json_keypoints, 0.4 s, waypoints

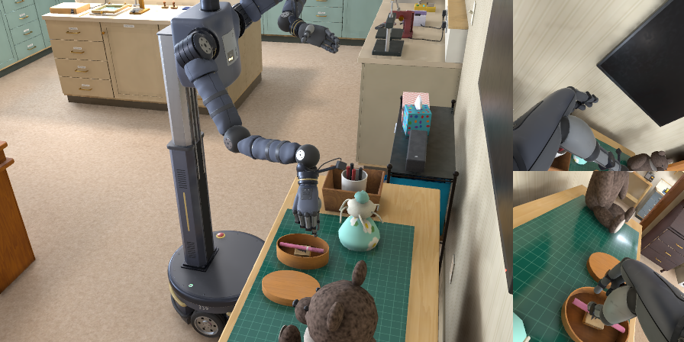R 569 -565 967, 16 0 -99, 4 -100 0, 7, tips 15 31 124, 15 63 126, 7 44 74, -10 40 66, -21 39 60. L 473 -61 1388, 28 -95 -13, -95 -30 10, 96, tips 15 12 123, 21 -106 124, 4 -106 125, -13 -107 122, -28 -104 102. Camera 810 -1808 1909, -28 82 -50, 95 30 -4
{"right": {"points": [550.1, -565.8, 1085.6, 568.8, -551.7, 967.1, 569.8, -578.6, 967.1], "thumb": [15.0, 31.2, 124.5], "index": [15.3, 62.6, 125.7], "middle": [6.6, 43.8, 74.0], "ring": [-10.0, 40.2, 65.7], "little": [-21.0, 39.2, 59.6]}, "left": {"points": [438.9, 52.7, 1403.1, 417.7, -78.5, 1393.7, 527.8, -44.2, 1381.7], "thumb": [15.0, 12.0, 123.1], "index": [21.1, -105.6, 124.2], "middle": [4.0, -106.2, 125.3], "ring": [-12.6, -106.9, 121.5], "little": [-28.1, -104.4, 102.2]}}

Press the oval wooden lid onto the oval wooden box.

{"right": {"points": [549.9, -566.0, 1088.7, 568.4, -551.4, 970.3, 569.5, -579.1, 970.3], "thumb": [15.0, 30.3, 124.5], "index": [15.2, 64.5, 125.7], "middle": [6.5, 43.6, 73.8], "ring": [-9.9, 39.8, 65.9], "little": [-20.7, 39.2, 59.5]}, "left": {"points": [439.2, 52.4, 1403.0, 418.0, -78.8, 1393.5, 528.1, -44.5, 1381.5]}}
